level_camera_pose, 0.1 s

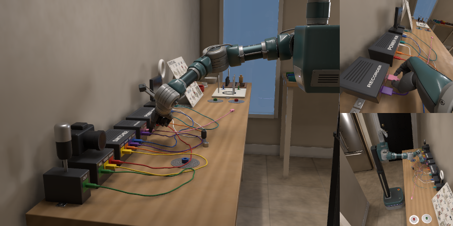R -82 398 1435, -44 88 19, 30 -5 95, 3, tips 13 35 124, 15 61 125, 7 45 62, -10 43 56, -22 42 51. Base. Camera 454, 0 23 97, 100 2 0
R479599609456588519530495595003t500500500i500500500m500500500r500500500l500500500 B500500500

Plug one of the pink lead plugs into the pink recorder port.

R478600609456587520533495594000t509536482i508462478
